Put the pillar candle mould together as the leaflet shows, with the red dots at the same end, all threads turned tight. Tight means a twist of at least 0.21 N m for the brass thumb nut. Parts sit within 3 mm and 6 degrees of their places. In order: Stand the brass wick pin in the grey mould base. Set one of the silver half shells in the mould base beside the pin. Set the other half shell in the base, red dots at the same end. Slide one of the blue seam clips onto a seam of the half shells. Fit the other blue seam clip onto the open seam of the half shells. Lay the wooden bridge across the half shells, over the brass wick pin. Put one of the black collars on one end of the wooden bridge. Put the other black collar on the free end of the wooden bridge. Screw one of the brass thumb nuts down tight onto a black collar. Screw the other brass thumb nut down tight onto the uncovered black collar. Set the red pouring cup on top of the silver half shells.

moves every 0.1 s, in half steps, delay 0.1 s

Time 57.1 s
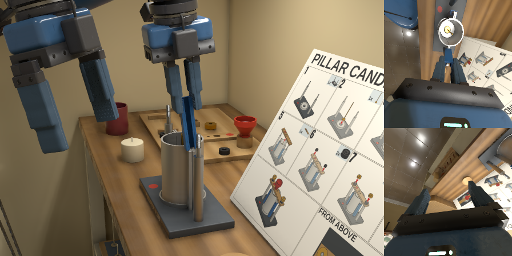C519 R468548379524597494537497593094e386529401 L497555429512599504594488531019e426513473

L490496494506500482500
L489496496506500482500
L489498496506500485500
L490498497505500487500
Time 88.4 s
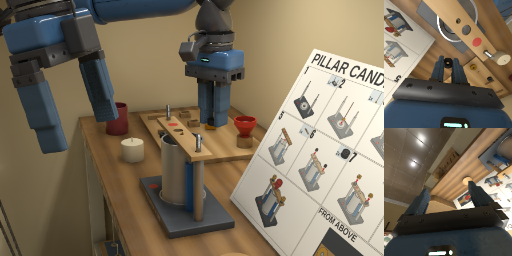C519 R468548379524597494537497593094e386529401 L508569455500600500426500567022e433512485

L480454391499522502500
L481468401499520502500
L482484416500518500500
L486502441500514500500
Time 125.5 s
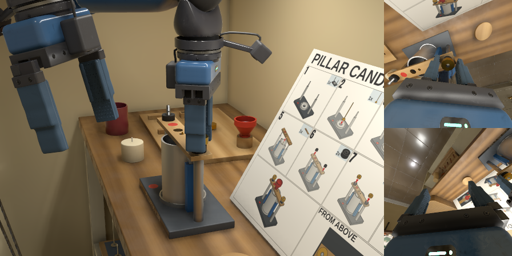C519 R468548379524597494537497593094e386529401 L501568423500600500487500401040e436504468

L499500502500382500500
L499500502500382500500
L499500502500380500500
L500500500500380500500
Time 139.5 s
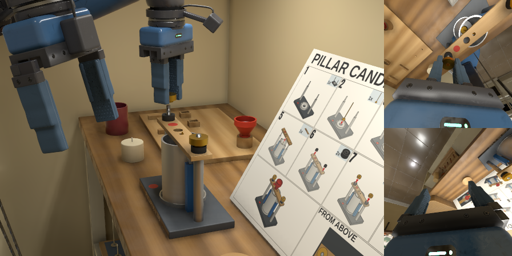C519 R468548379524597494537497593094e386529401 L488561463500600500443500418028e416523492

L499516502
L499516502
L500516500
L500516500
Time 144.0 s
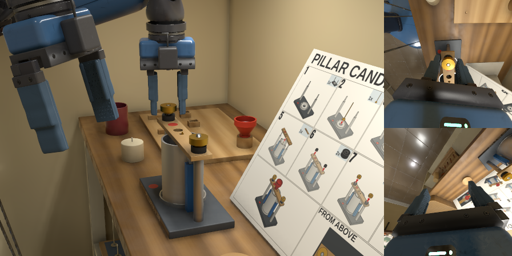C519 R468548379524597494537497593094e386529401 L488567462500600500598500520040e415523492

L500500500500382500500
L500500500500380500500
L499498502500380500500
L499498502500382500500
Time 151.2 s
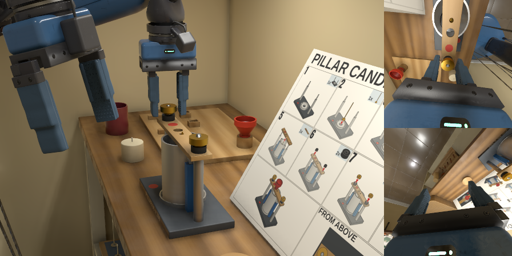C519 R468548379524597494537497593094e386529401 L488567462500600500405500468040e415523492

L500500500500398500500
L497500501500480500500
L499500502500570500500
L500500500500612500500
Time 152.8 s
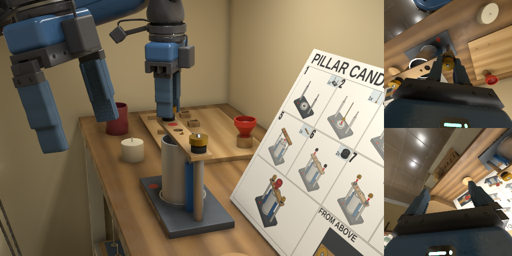C519 R468548379524597494537497593094e386529401 L488568463500600500540500592029e415523492

L498500499502618501500
L498500499502620501500
L498500499500620500500
L500500500500620500500
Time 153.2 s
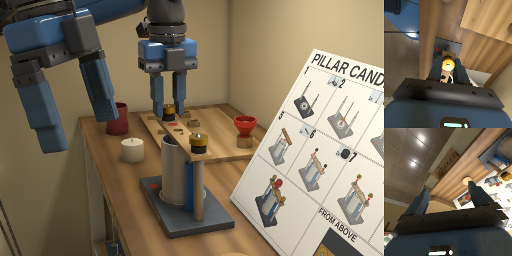C519 R468548379524597494537497593094e386529401 L488568463500600500597500526029e415523492

L500500500500618500500
L500500500500618500500
L500500500500620500500
L500500500500620500500
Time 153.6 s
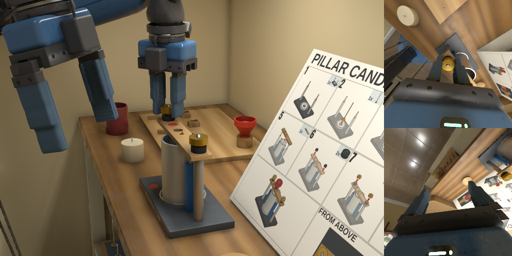C519 R468548379524597494537497593094e386529401 L488568463500600500580500441029e415523492

L500500500500618500511
L500500500500618500500
L500500500500602500500
L500500500500520500500
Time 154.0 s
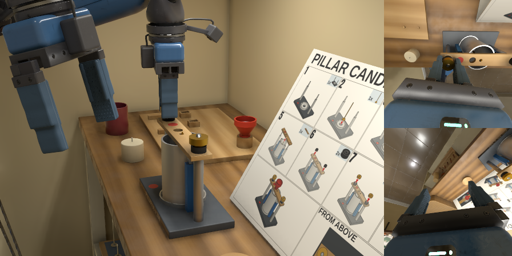C519 R468548379524597494537497593094e386529401 L488568463500600500505500400029e415523492

L500500500500430500500
L500498500500390500500
L498498499500382500500
L498498499500380500500
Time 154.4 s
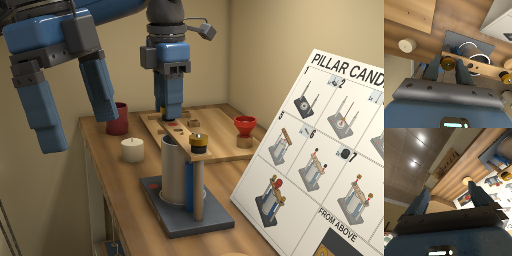C519 R468548379524597494537497593094e386529401 L488568463500600500551500414040e415523492

L500500500500380500500
L500500500500382500500
L500500500500382500500
L500500500500382500500
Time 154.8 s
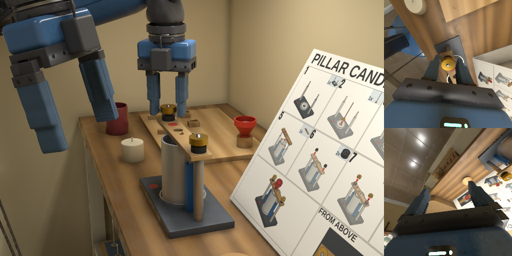C519 R468548379524597494537497593094e386529401 L488568462500600500599500487040e415523492

L500500500500382500500
L500498500500380500500
L499498502500380500500
L499500502500382500500
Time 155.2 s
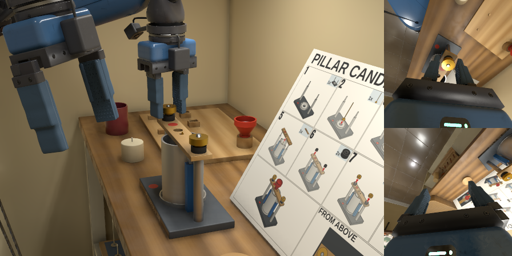C519 R468548379524597494537497593094e386529401 L488568462500600500572500569040e415523492

L500500500500382500500
L500500500500380500500
L500500500500380500500
L498500499500382500500
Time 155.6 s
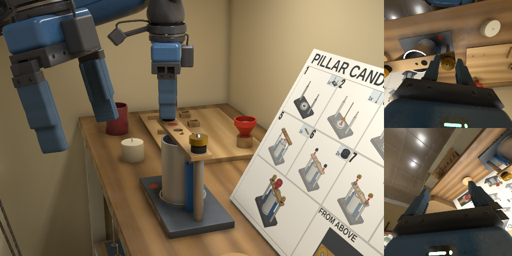C519 R468548379524597494537497593094e386529401 L488568463500600500490500600040e415523492

L498498499498382499500
L500500500498382499500
L500500500500382500500
L500498500500380500500
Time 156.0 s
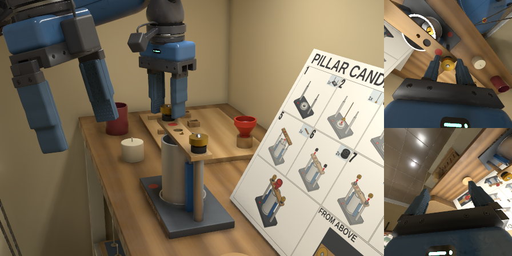C519 R468548379524597494537497593094e386529401 L488568463500600500416500555040e415523492

L500500500500380500500
L500500500500382500500
L500500500500382500481
L500498500500380500500
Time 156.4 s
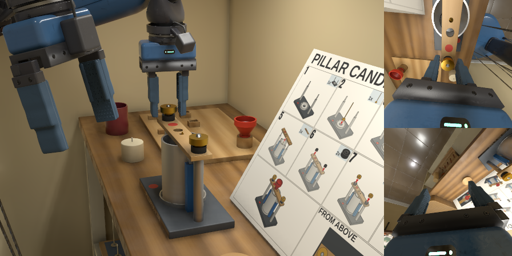C519 R468548379524597494537497593094e386529401 L488568463500600500405500469040e415523492

L500500500500388500500
L500500500500432500500
L500500500500476500500
hold
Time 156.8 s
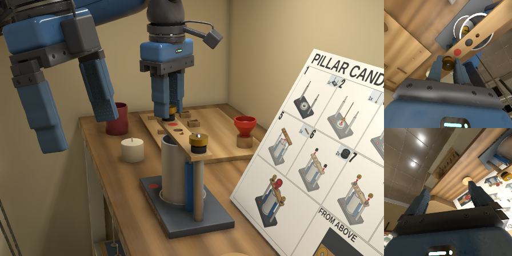C519 R468548379524597494537497593094e386529401 L488568463500600500443500418029e415523492

hold
hold
L498498499500500500490
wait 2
L498498499500550500500
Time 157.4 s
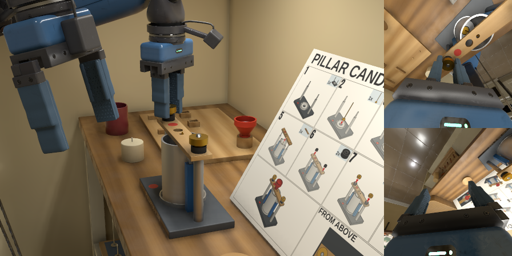C519 R468548379524597494537497593094e386529401 L488568463500600500443500418029e415523492

L498500499500600500500
L498500499500618500500
L498500499500620500500
L500500500500620500500
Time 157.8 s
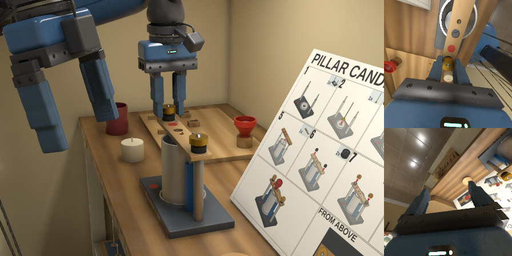C519 R468548379524597494537497593094e386529401 L488568463500600500403500474029e415523492

L500500500500618500500
L500500500500618500500
L498500499500618500500
L498500499500620500500
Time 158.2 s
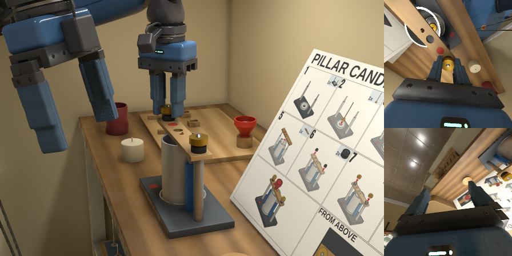C519 R468548379524597494537497593094e386529401 L488568463500600500419500559029e415523492

L498500499500620500500
L500500500500618500500
L500500500500618500500
L500500500500620500500
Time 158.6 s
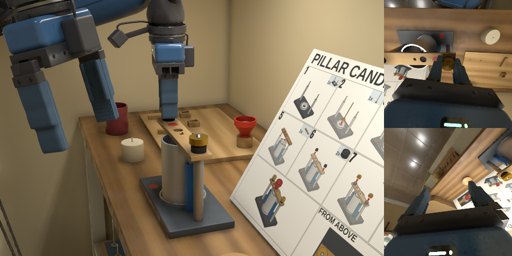C519 R468548379524597494537497593094e386529401 L488568463500600500496500600029e415523492

L500500500500620500500
L500500500500620500500
L498500499500618500500
L498500499500618500500
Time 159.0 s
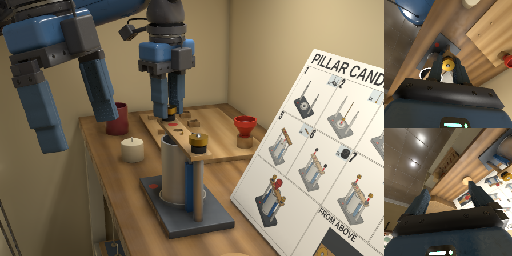C519 R468548379524597494537497593094e386529401 L488568463500600500576500565029e415523492

L498500499500620500500
L498500499500620500500
L498500499500620500500
L498500499500618500500
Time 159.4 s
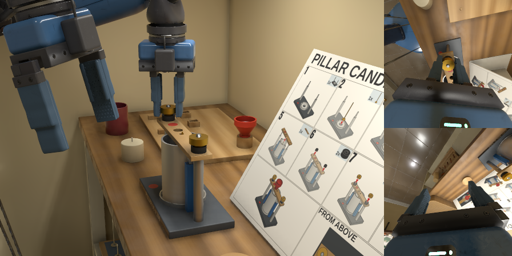C519 R468548379524597494537497593094e386529401 L488568463500600500598500481029e415523492

L498500499500618500500
L498500499500620500500
L498500499500620500511
L498500499500618500500
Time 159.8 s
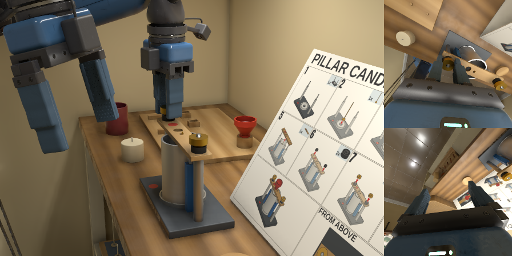C519 R468548379524597494537497593094e386529401 L488568463500600500546500411029e415523492

L498500499500602500500
L498500499500520500500
L500498500500430500500
L500498500500390500500
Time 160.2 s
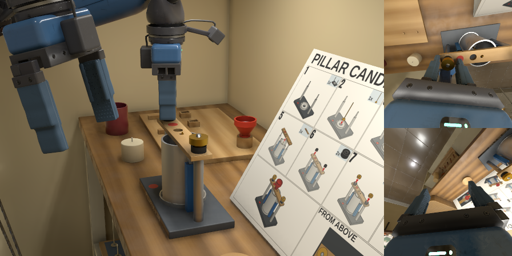C519 R468548379524597494537497593094e386529401 L488568462500600500510500400040e415523492

L500500500500382500500
L500500500500380500500
L500500500500380500500
L500500500500382500500
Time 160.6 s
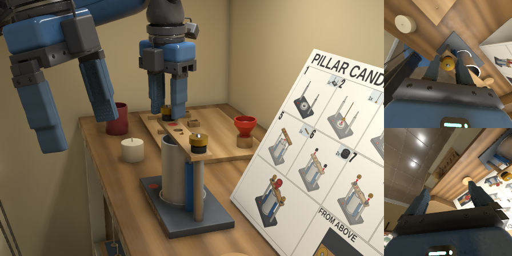C519 R468548379524597494537497593094e386529401 L488568462500600500584500445040e415523492

L499500502500382500500
L499498502500382500500
L500498500500380500500
L500500500500380500500
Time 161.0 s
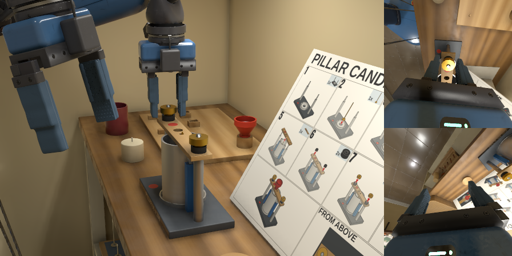C519 R468548379524597494537497593094e386529401 L488568463500600500595500531040e414523492

L500500500500382500500
L500500500500382500500
L500500500499380502500
L500498500499380502500
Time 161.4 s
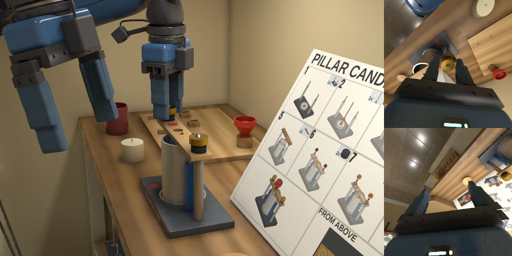C519 R468548379524597494537497593094e386529401 L488568463500600500535500594040e414523492

L500498500500382500500
L500500500500382500500
L498500499500382500500
L500500500500382500500
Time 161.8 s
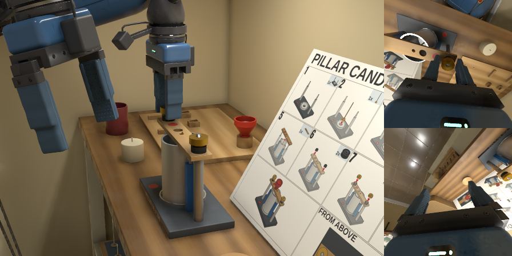C519 R468548379524597494537497593094e386529401 L488568463500600500448500586040e415523492

L500500500500380500500
L500500500500380500500
L500498500500382500500
L500498500500382500500
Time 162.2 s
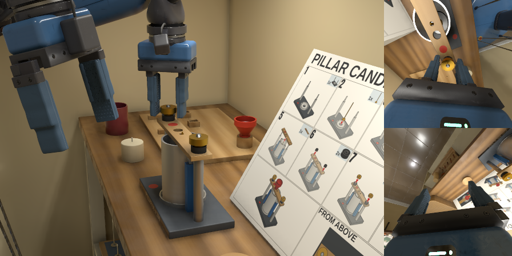C519 R468548379524597494537497593094e386529401 L488568463500600500401500513040e415523492

L500500500500382500481
L500500500500382500500
L500500500500396500500
L500500500500476500500
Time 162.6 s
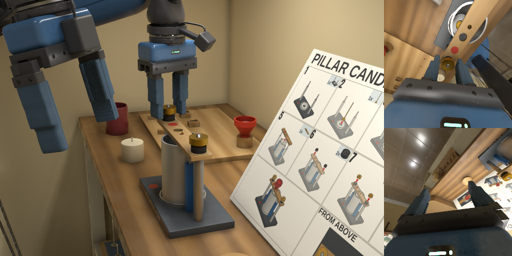C519 R468548379524597494537497593094e386529401 L488568463500600500427500432040e415523492

L498500499500562500500
L498500499500602500500
L498500499500612500500
L500500500500612500492
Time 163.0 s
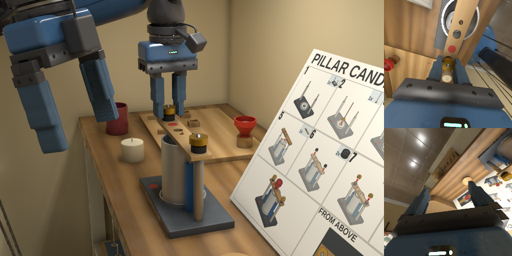C519 R468548379524597494537497593094e386529401 L488568463500600500405500469029e415523492

L500500500500610500500
L500500500500610500500
L500500500500610500500
L500500500500610500500
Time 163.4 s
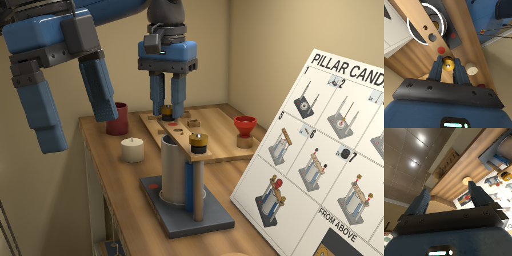C519 R468548379524597494537497593094e386529401 L488568463500600500413500549029e415523492

L500500500500610500500
L500500500500610500500
L500500500500612500500
L500500500500612500500
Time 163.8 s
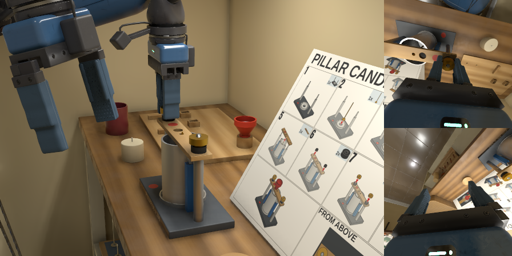C519 R468548379524597494537497593094e386529401 L488568463500600500478500598029e415523492

L500500500500610500500
L500500500500610500500
L500500500500610500500
L500500500500610500500
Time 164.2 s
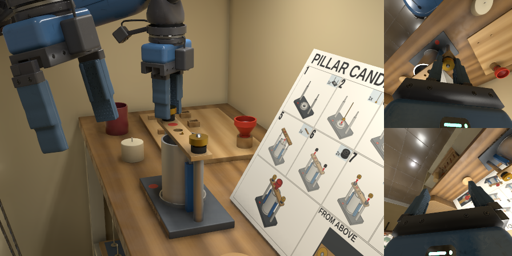C519 R468548379524597494537497593094e386529401 L488568463500600500558500582029e415523492

L500500500500610500500
L498500499500610500500
L498500499500610500500
L498500499500610500500
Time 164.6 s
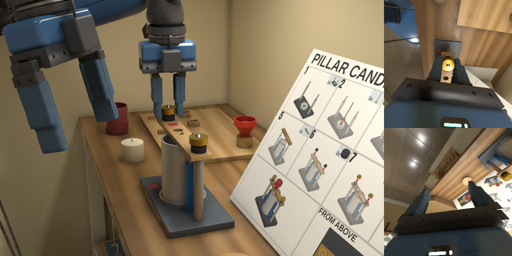C519 R468548379524597494537497593094e386529401 L488568463500600500599500513029e415523492

L498500499500606500500
L498500499500576500500
L498500499500542500500
L500500500500520500500
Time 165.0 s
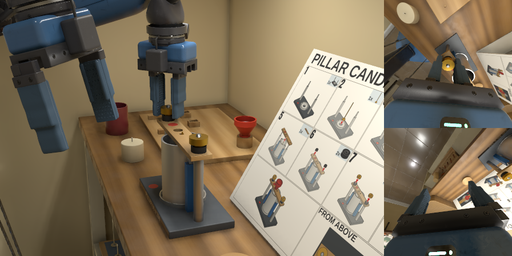C519 R468548379524597494537497593094e386529401 L488568462500600500587500451029e414523492

hold
hold
L500500500500546500500
L500500500500586500500
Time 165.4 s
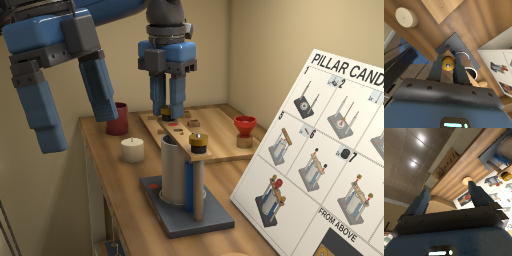C519 R468548379524597494537497593094e386529401 L488568462500600500582500443029e415523492

L500500500500572500500
L500500500500540500500
L500500500500520500500
hold
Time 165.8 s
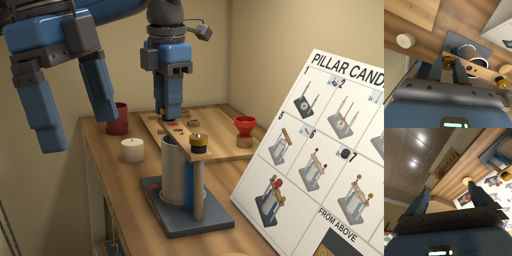C519 R468548379524597494537497593094e386529401 L488568463500600500550500414029e415523492

hold
L500500500500502500512
hold
hold
hold
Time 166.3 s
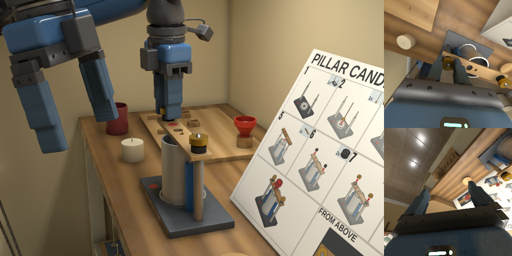C519 R468548379524597494537497593094e386529401 L488568463500600500549500413037e415523492

L500496500
L500484500
L500472500
L506468506500492500500
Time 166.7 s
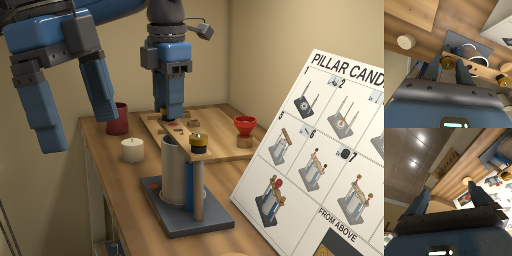C519 R468548379524597494537497593094e386529401 L488567463500600500549500413040e415523492

L514472513498482499523
L526486527498464499500
L540502539498446499500
L547512550498434499500
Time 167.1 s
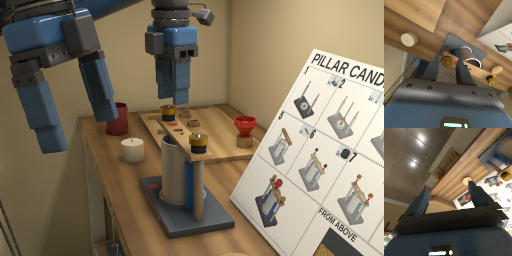C519 R468548379524597494537497593094e386529401 L491562466501600499561499421049e418522492

L550518557498428499500
L552520558498424499500
L550522557498424499500
L549522559497424498500
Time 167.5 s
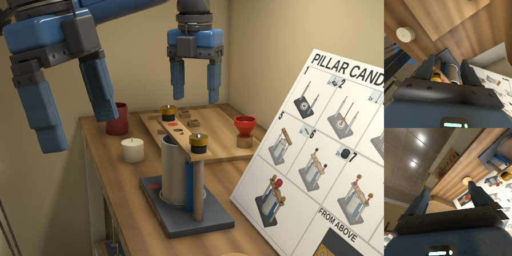C519 R468548379524597494537497593094e386529401 L502565477502600498593498463063e424520496

L549524559497424498500
L549524559497426498500
L549524559496426500500
L549524559496424500500
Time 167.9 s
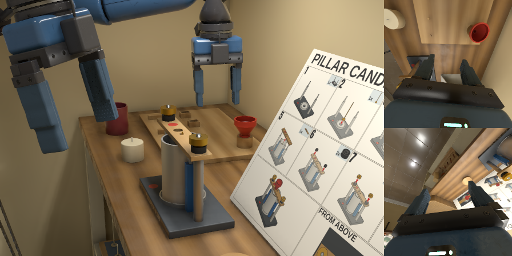C519 R468548379524597494537497593094e386529401 L513571490504600497598497520063e431516500

L550524557496426500500
L546524552495432497500
L538522545495440497500
L528520532496456500500
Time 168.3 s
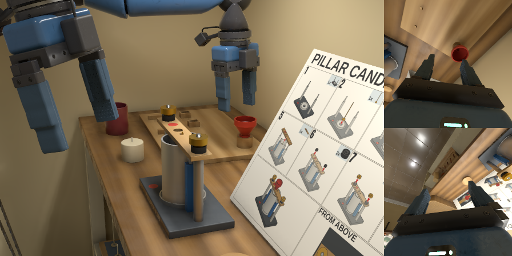C519 R468548379524597494537497593094e386529401 L523576501505600496577499564063e441510505

L518514520498472499500
L508506509
L501502503500496500500
hold
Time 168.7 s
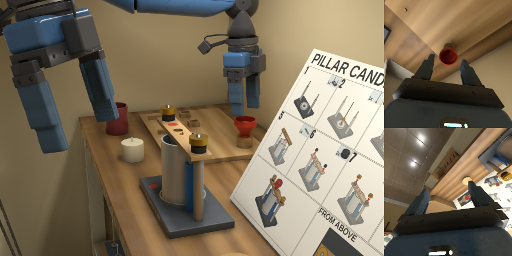C519 R468548379524597494537497593094e386529401 L528580507507600495555500583063e445506507

hold
L500514500
L499530502500502500500
L499534502
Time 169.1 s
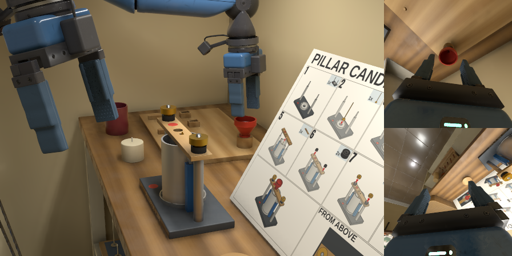C519 R468548379524597494537497593094e386529401 L528581507507600495554500584063e446505507

L500532500500500500497
L501520498
L501506498
hold
